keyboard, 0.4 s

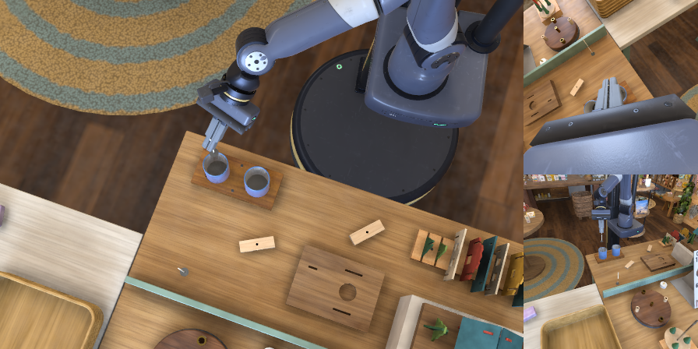R -107 1156 354, -42 72 -56, -81 -1 59, 1. Base. Camera 1374, 0 97 24, 100 0 0

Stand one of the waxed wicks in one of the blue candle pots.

> d24 f19 w31 x1
